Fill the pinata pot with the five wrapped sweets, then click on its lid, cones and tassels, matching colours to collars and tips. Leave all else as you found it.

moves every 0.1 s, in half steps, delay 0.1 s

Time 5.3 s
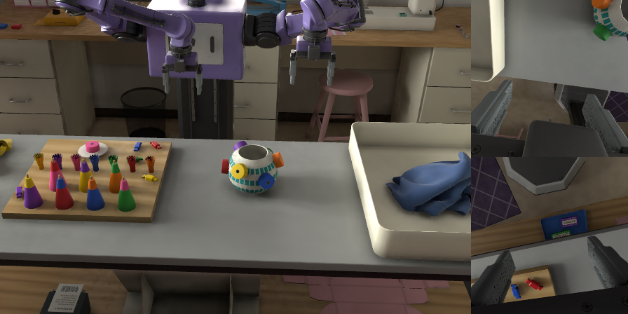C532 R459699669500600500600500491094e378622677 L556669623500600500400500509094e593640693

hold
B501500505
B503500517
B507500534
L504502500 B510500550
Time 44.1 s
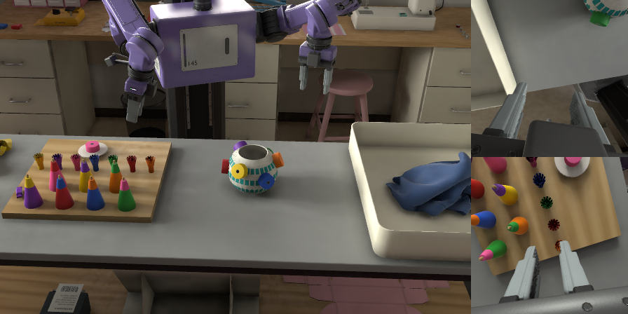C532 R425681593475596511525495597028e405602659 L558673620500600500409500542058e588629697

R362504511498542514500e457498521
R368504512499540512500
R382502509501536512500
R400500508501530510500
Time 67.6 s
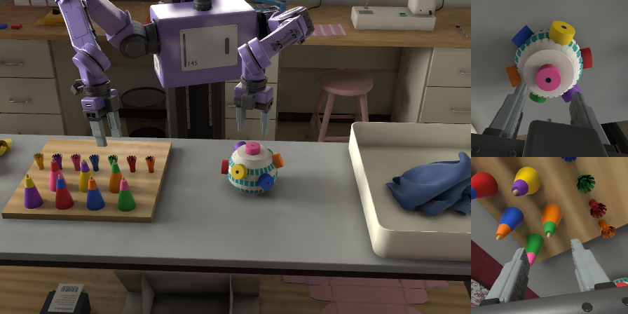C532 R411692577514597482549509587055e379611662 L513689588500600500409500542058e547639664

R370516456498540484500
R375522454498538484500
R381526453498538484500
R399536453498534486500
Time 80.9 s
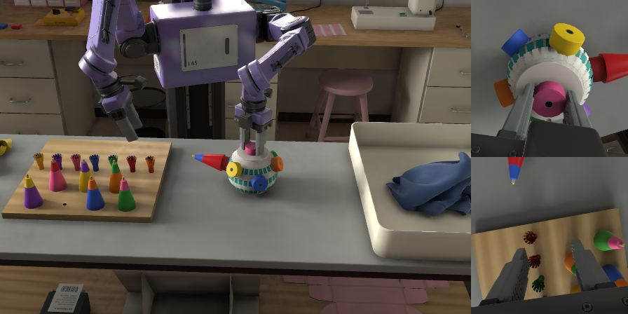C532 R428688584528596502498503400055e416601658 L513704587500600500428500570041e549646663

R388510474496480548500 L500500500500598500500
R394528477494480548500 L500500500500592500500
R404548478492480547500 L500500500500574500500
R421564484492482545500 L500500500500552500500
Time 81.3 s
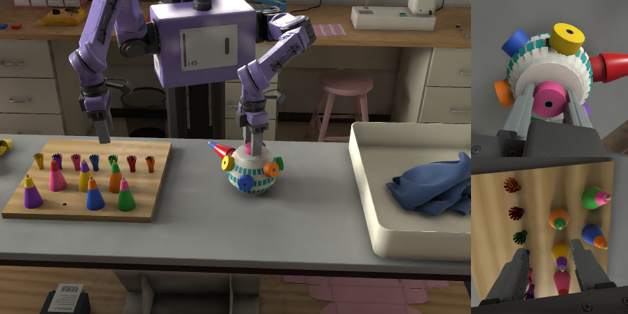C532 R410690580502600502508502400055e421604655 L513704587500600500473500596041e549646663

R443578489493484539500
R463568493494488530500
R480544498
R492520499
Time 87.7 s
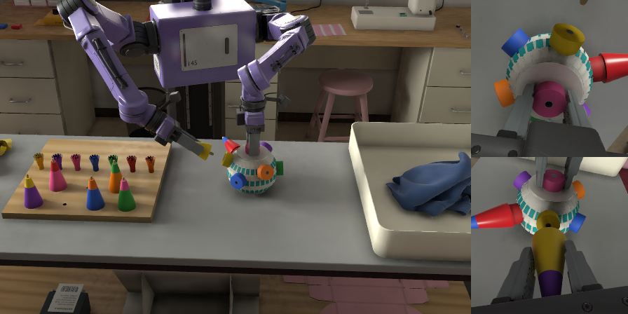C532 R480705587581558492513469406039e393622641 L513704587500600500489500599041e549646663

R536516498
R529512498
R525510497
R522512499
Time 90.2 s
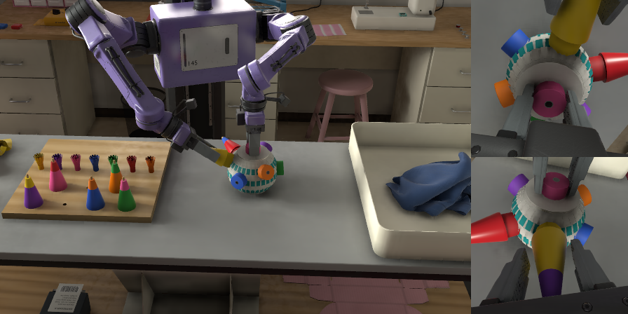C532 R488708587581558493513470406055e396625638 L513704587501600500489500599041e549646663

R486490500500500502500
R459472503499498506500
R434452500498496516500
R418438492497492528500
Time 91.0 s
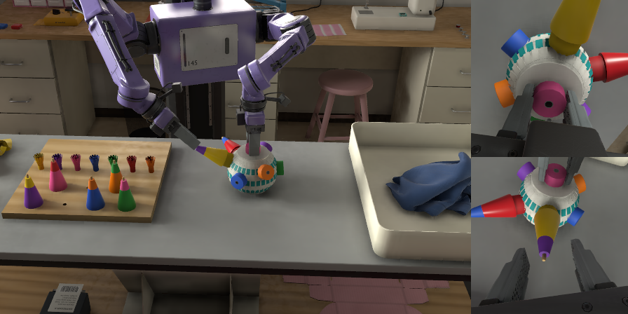C532 R469695585567574496526471408055e402608651 L513704587501600500489500599041e549646663

R398458461492482547500
R394466459490480547500
R394474459490480547500 L498508500
R394480461488480545500 L498502500
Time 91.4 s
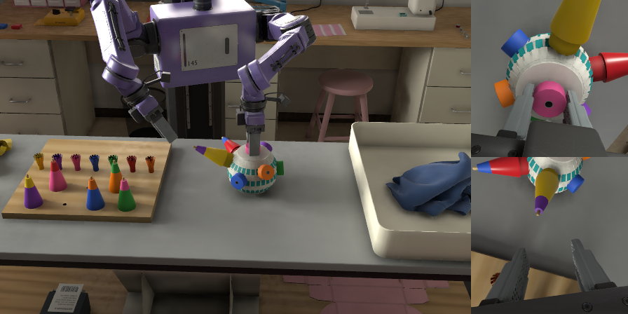C532 R453688579546589497543475413055e408605654 L513704587500600500489500599041e549646663

R396488461486478545500 L498500500500510500500
R398496463485478542500 L498500500500524500500
R400504465485478542500 L500500500500548500500
R401510466483478542500 L500500500500574500500
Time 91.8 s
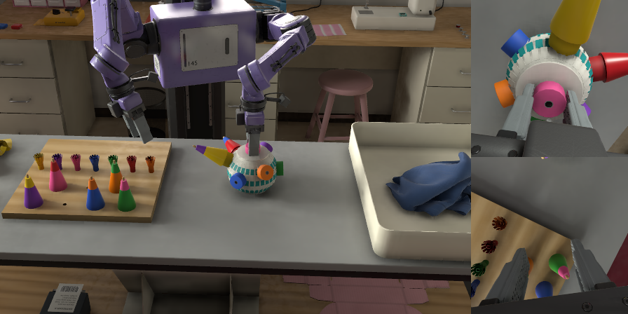C532 R436686573524597494558481421055e411604654 L513704587500600500497500600041e549646663

R405518466483476542500 L502500500500598500500
R409528469481476542500 L500500500500614500500
R417542472481478542500 L500500500500620500500
R429554475479478542500 L500500500500618500500
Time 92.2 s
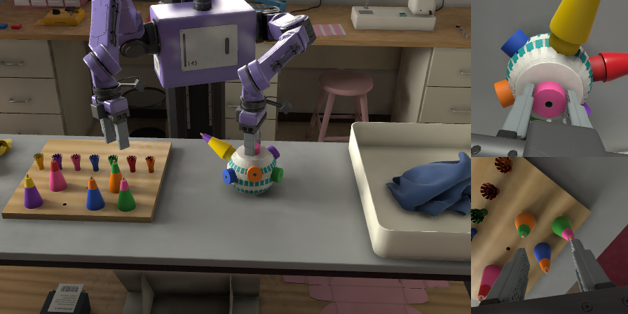C532 R420689567502599486571489431055e415605653 L513704587500600500550500587041e549645663

R442564477479478538500 L500500500500604500500
R457570476482480534500 L500500500500582500500
R472562480487486527500 L500500500500554500500
R485540488 L500500500500530500500
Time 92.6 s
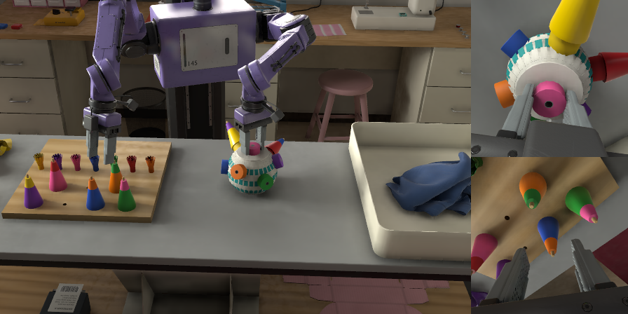C532 R411699563484596475580498440055e421607650 L513704587500600500589500546041e549645663

R495518495495496507500
R500506500
hold
hold
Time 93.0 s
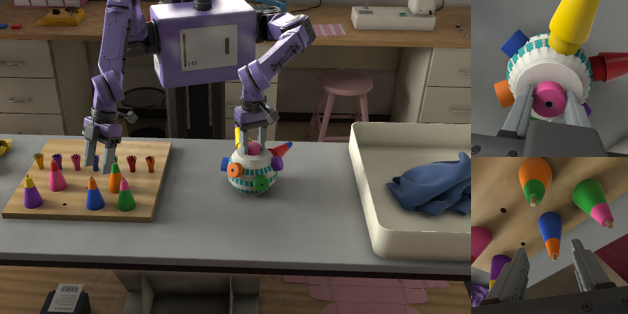C532 R409703562480594472582500442055e423608649 L513704587500600500592500538041e549645663

R499532492 L500504500
R496564483 L500508500
R489590474 L500510500
R483598472 L500510500500500500500
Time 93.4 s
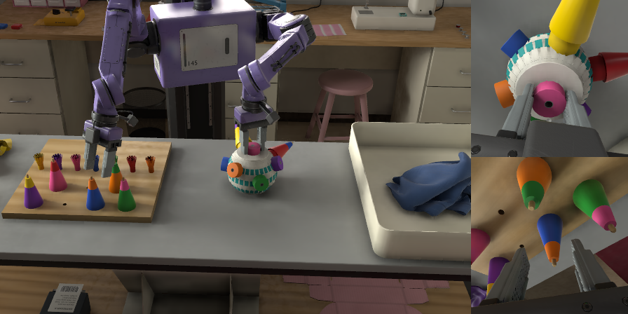C532 R409709561480594472582500442055e423612644 L513704587500600500592500538041e549645663

R485582476
R488558482
R493532489
hold
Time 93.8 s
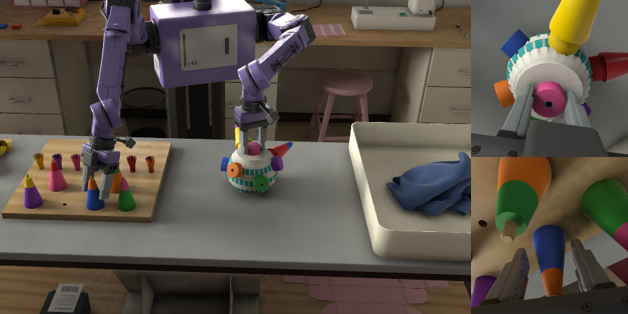C532 R407722557480594472582500442055e423620638 L513704587500600500592500538041e549645663

hold
R500500498500500500482
hold
hold
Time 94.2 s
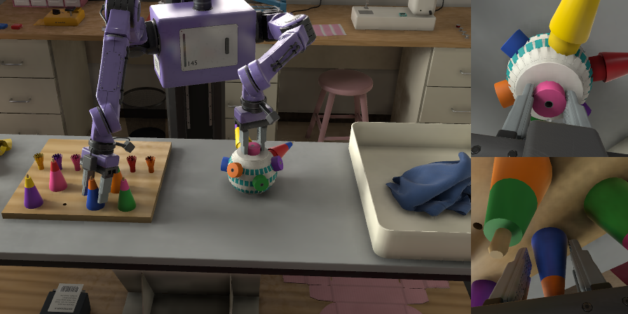C532 R406723557480594472582500442039e423620638 L513704587500600499592500538041e549645663

R502500500500500500497
R502496500
R502478498
R500454498500502498500
R502434500503508488500
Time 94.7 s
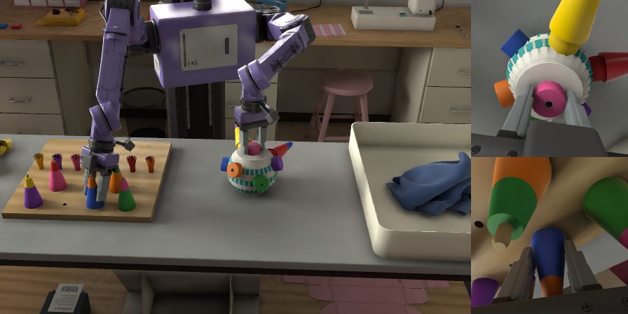C532 R407720556480594472582500442039e422618639 L513704587500600499592500538041e549645663

R506424503509514477500
R510422503512520469500
R513422506513522463500
R521422511515524462500
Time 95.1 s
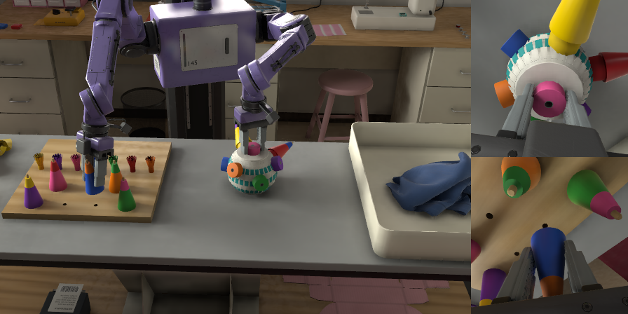C532 R408707557492597478575491434039e415614643 L513704587500600499592500538041e549645663

R528424518515524460500
R541434529515524460500
R551446541515524460500
R560462550517524460500
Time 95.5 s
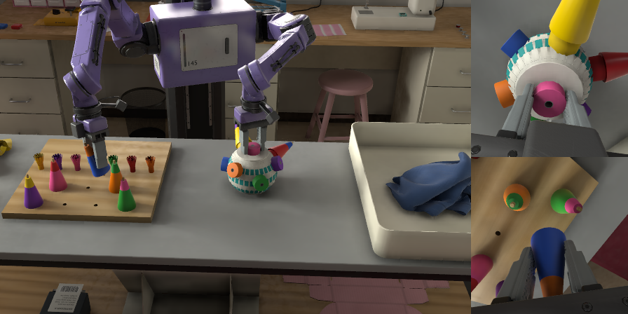C532 R413696562512598486562481424039e407610647 L513704587500600499592500538041e549645663

R568476555517524460500
R571490557519524460500
R573500560519524460500
R571508561519524460500
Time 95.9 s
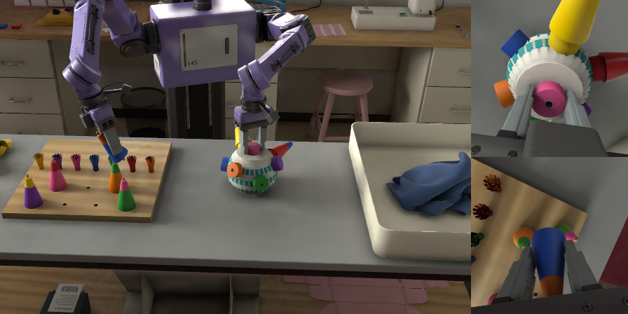C532 R425693571533594492545477414039e402607652 L513704587500600499592500538041e549645663

R571512561519524460500
R571516559521524462500
R571520559521526462500
R569526557521526462500
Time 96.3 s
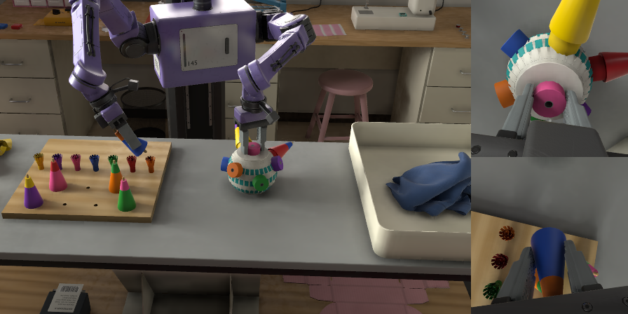C532 R436695581552585496527478406039e396607655 L513704587500600499592500538041e549645663

R568528557521526462500
R566532553521526462500
R566536551523526463500
R565542546523526465500
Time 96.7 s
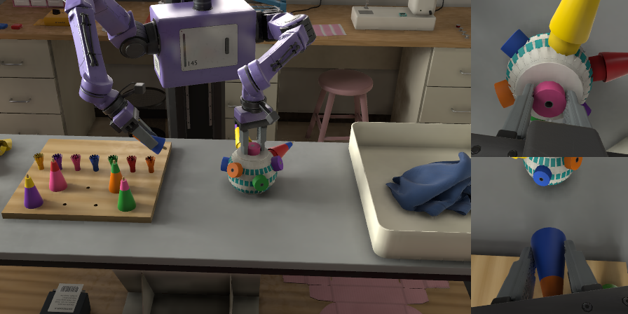C532 R447700590569573496509486401039e388610656 L513704587500600499592500538041e549645663

R565546544523526465500
R564550538523528465500
R565552532523528465500
R566552522522528466500
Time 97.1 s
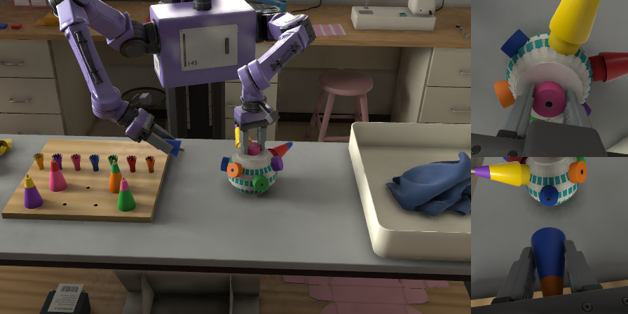C532 R458708597581558493492499400039e379619652 L513704587500600499592500538041e549645663

R569552513522528466500
R573542499520528468500
R570532491518524472500
R550518488512518481500
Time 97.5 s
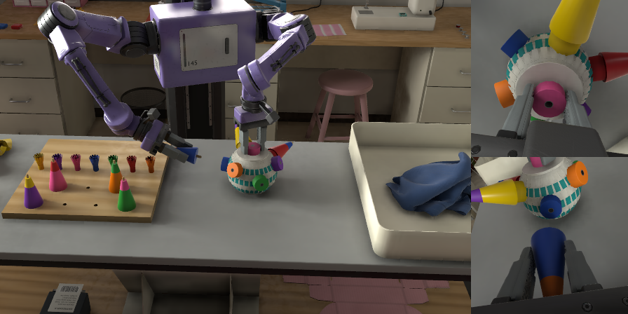C532 R470716598589544486478514403039e372636645 L513704587500600499592500538041e549645663

hold
hold
hold
hold
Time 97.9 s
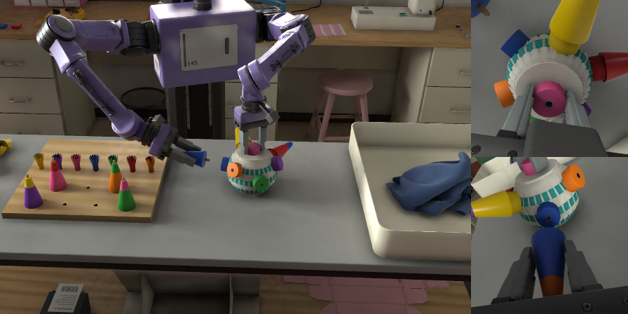C532 R474717598590540483474518405039e372640643 L513704587500600499592500538041e549645663

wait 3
R500500498
hold
hold
R517502490500498500500
R536504484
R549506482500498500500
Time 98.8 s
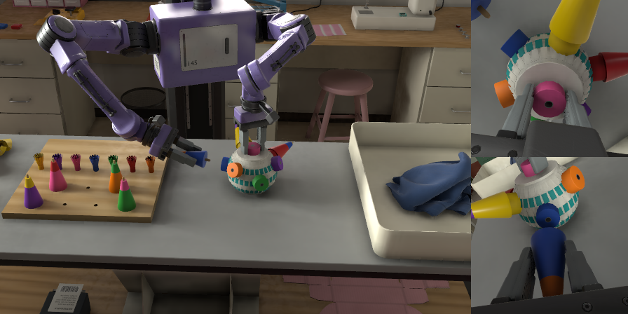C532 R476717596590540484475517405039e374641642 L513704587500600499592500538041e549645663

R550506484
R542504487
R533502490
R529502492
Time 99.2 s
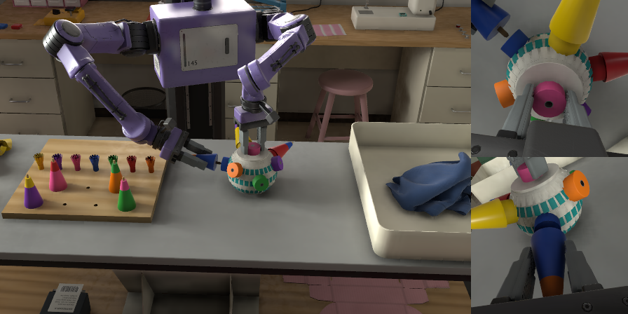C532 R483717594590540484476517405039e378642637 L513704587500600499592500538041e549645663

R527502493
R523502493
R521504495
R517504496
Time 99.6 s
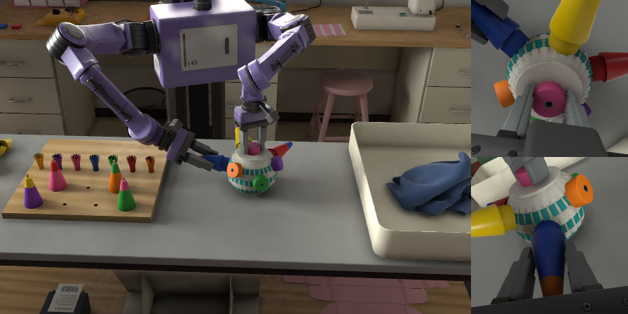C532 R487718593590540484476517405039e381643636 L513704587500600499592500538041e549645663

R517504496
hold
R515504496
R506504497
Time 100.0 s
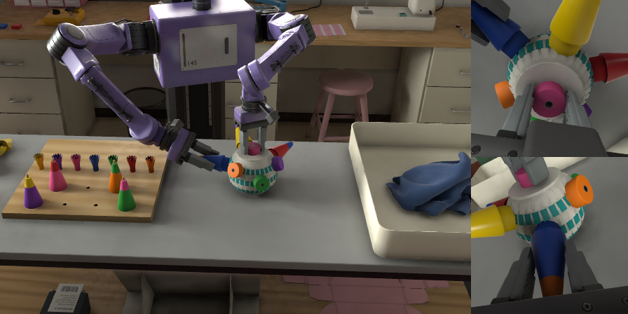C532 R488718593590540484475517405039e381644635 L513704587501600499592500538041e549645663

R500502500
R498502500
hold
hold
hold
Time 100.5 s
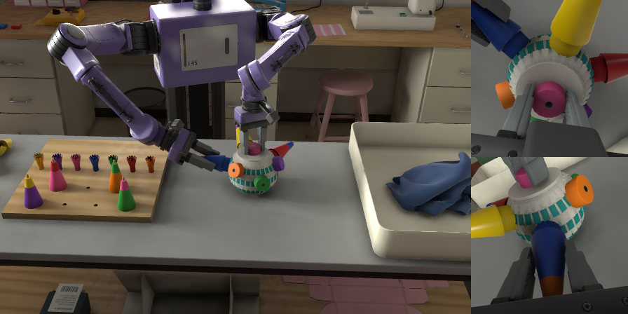C532 R488718593590540484476517405039e381644635 L513704587501600499592500538041e549645663

R498502500
R496502500 L498508500
hold
hold
R498502500500498500516 L500508500
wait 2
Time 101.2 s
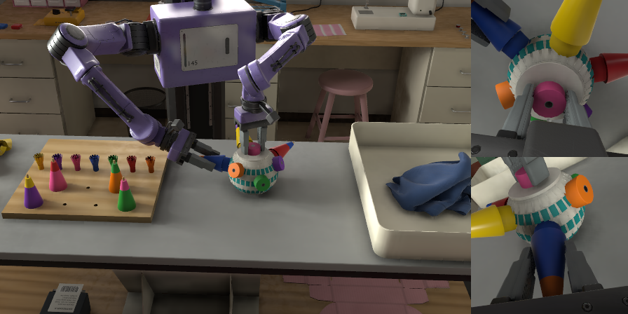C532 R487718593590540485476517404053e381644635 L513704587500600499592500538041e549645663

R500500498500500500500
R496498500
R471488504501498504500
R444476509503496508500
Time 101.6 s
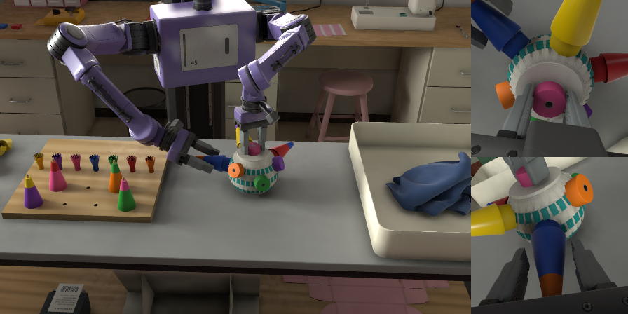C532 R486717594590540485476517404055e381643636 L513704587500600499592500538041e549645663

R430468509508488519500
R427466503512484530500
R426466493513480540500
R428464481513478544500
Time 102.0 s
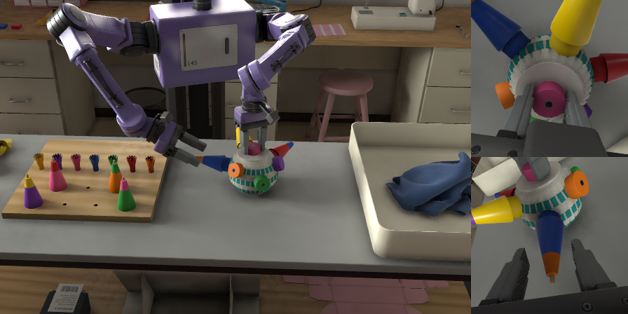C532 R474712595585552494481519404055e385626642 L513704587500600499592500538041e549645663

R427462473510478546500
R428462467508478547500
R428466465506480549500
R428468463504480549500
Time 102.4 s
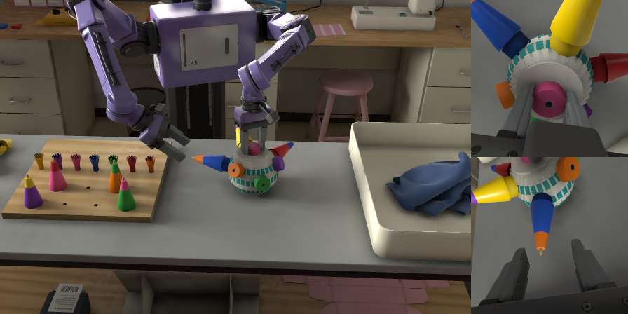C532 R462705590569572506488520403055e399613646 L513704587500600499592500538041e549645663

R428472463502482551500 L498504500
R426474465500484550500 L498500500502502502500
R424476466498486550500 L498498500500514502500
R421478468496488550500 L498498500500532500500
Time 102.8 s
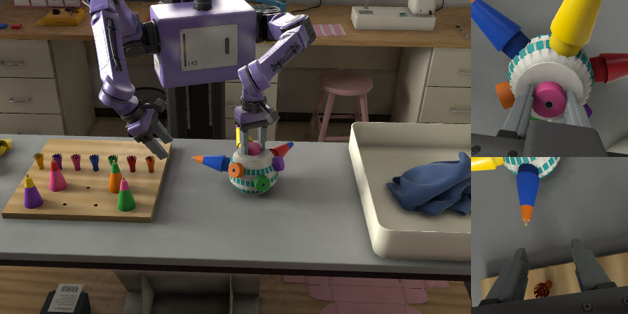C532 R450701584545588512491517402055e410609648 L513704587500600499593500536041e549645663

R421480472494490550500 L498498502500558500500
R423480474492492551500 L500500502500580500500
R422482476490494551500 L500500502500594500500
R422486476490494551500 L500500500500596500500
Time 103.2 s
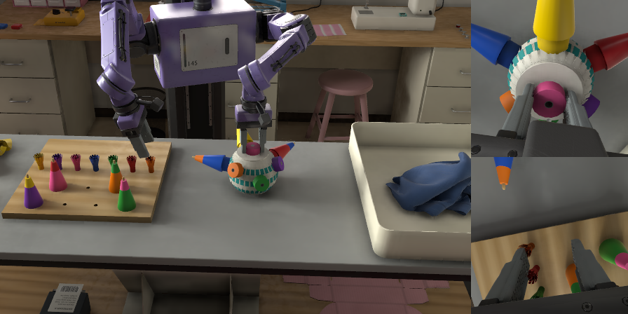C532 R437698579518598509492511401055e419607649 L513704587500600499600500498041e549645663

R422494476490496551500 L500500500500582500500
R426504479492498549500 L500498500500564500500
R437524484492500545500 L500500500500540500500
R453540490493500537500
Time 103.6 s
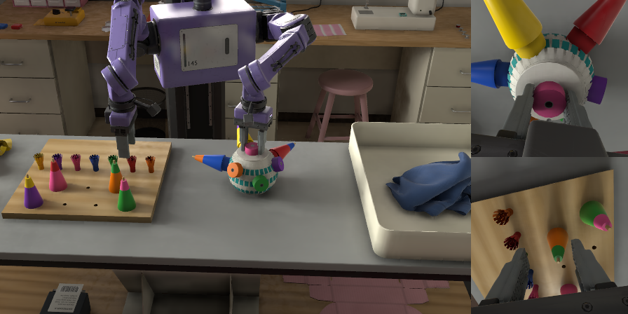C532 R425698576491599504492504400055e429609650 L513704587500600499591500459041e549645663

R470536496495500526500
hold
hold
hold
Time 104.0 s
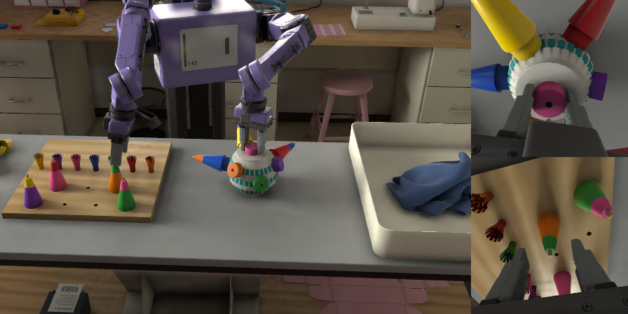C532 R421702575480598502491501400055e434611649 L513704587500600499590500456041e549645663

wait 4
R500500502
hold
hold
hold
L500492502
L500488502
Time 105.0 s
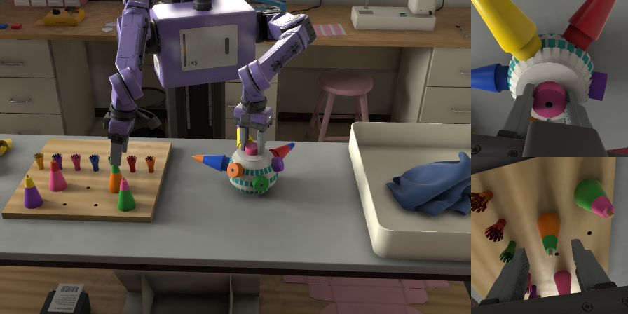C532 R421702576480598502491500400055e434611649 L513704587500600499590500456041e549645663

L500482500
L500484500500494500500
L500486500500470500500
L500492500500442500500
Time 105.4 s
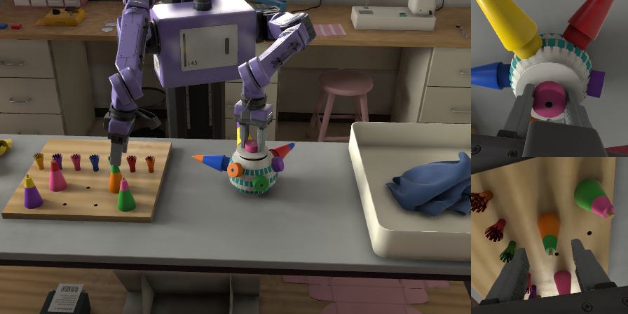C532 R421702575480598502491500400055e434611649 L513701587500600499592500460041e549643663

L500496500500422500500
L500500500500414500500
L500500500500410500500
L500500500500414500500
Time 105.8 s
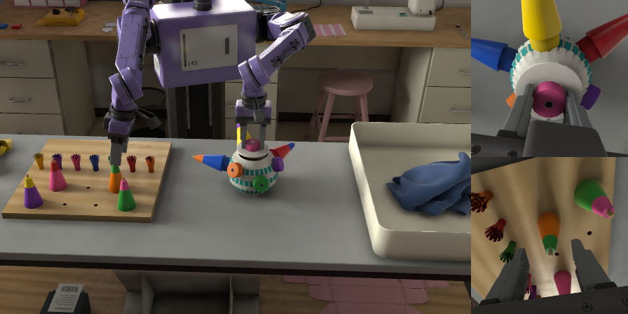C532 R421702576480598502491500400055e434611649 L513701587500600499600500506041e549644663

L500500500500438500500
hold
hold
hold
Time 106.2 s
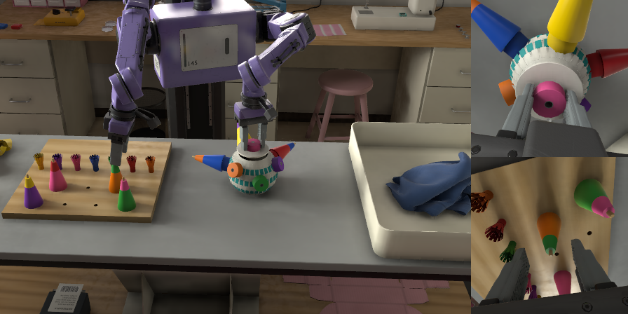C532 R421702576480598502491500400055e434611649 L513701587500600499595500532041e549644663

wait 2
L502502500
L504504499
L504510499
L502516498
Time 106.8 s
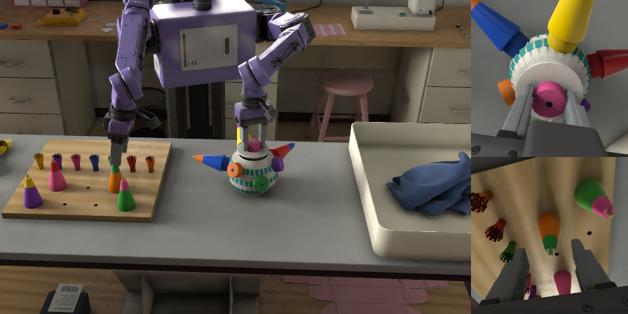C532 R421702576480598502491500400055e434611649 L514701586500600499595500532041e549644663

L500516498
L500514500
L500514500
L500518500
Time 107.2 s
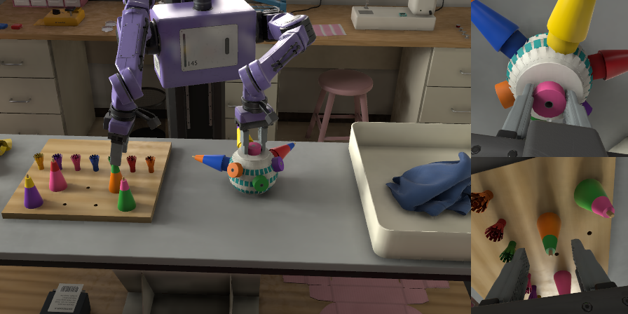C532 R421702576480598502491500400055e434611649 L514703586500600499595500532041e549645663

L500520500
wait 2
L500516500
L500508500
L500502500502502500500
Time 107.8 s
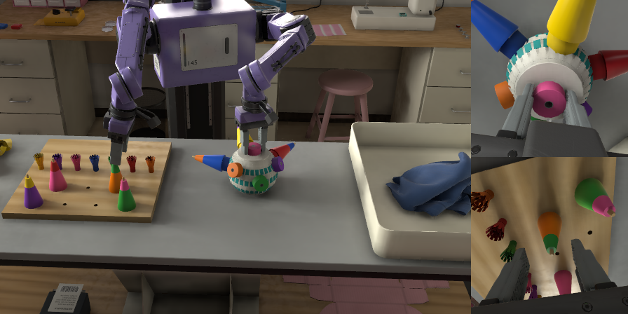C532 R421702576480598502491500400055e434611649 L514704586500600499595500532041e549645663

L500500500502522500500
L500500500500548500500
L500500500500582500500
R500500500 L500500502500604500500
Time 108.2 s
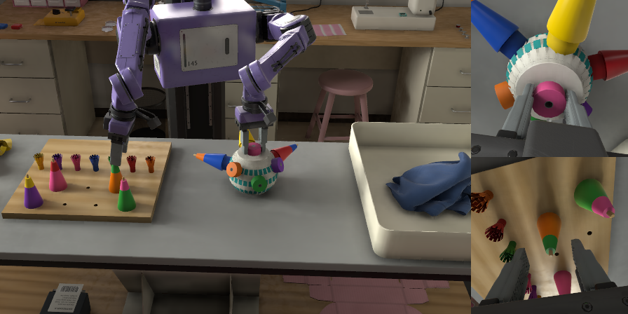C532 R421702575480598502491500400055e434611649 L514704586500600499599500517041e549645663

L500500500500602500500
L500500500500586500500
L500500500500556500500
L500500500
